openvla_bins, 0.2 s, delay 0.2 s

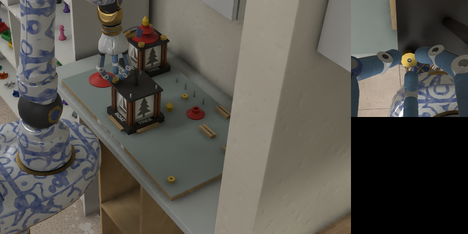R -181 -129 1775, 1 79 61, 8 61 -79, 22, tips 0 -19 145, 17 6 145, -16 12 146. Base. Camera 1173, 5 -78 -62

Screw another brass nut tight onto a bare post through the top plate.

141 117 108 128 98 105 49 128 128 128 128 129 128 127 128 128 128 128 128
